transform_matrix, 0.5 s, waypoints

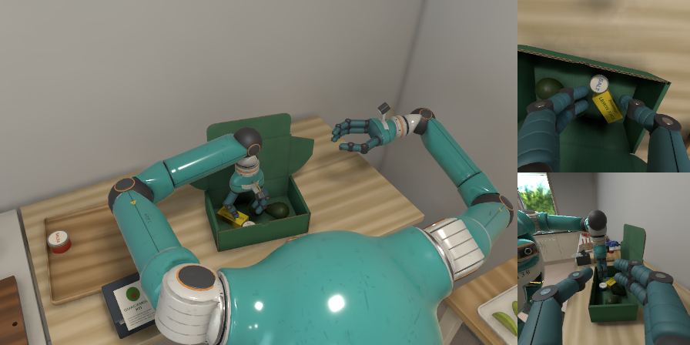R 471 -230 272, 0 100 -8, 100 0 -1, 30, tips 0 -24 145, 12 22 146, -12 23 147. L 452 29 100, 0 0 -100, -16 99 0, 44, tips 0 31 145, 12 -30 146, -12 -30 147. Base. Camera -389 269 1028, 71 -23 -67, -28 -96 3
right matrix: 0.009 1.000 0.001 0.471 0.083 -0.002 0.997 -0.230 0.997 -0.009 -0.083 0.272; gripper: 0.030; thumb: 0.000 -0.024 0.145; index: 0.012 0.022 0.146; middle: -0.012 0.023 0.147
left matrix: -0.987 -0.161 0.002 0.452 -0.161 0.987 0.001 0.029 -0.002 0.001 -1.000 0.100; gripper: 0.044; thumb: 0.000 0.031 0.145; index: 0.012 -0.030 0.146; middle: -0.012 -0.030 0.147
base: 0.000 0.000 0.000

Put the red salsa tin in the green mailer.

right matrix: 0.010 1.000 0.001 0.471 0.084 -0.002 0.996 -0.230 0.996 -0.010 -0.084 0.272; index: 0.012 0.023 0.146; middle: -0.012 0.023 0.146
left matrix: -0.919 -0.395 0.002 0.480 -0.395 0.919 0.000 0.184 -0.002 -0.001 -1.000 0.122; gripper: 0.073; thumb: 0.000 0.046 0.145; index: 0.012 -0.045 0.146; middle: -0.012 -0.045 0.147
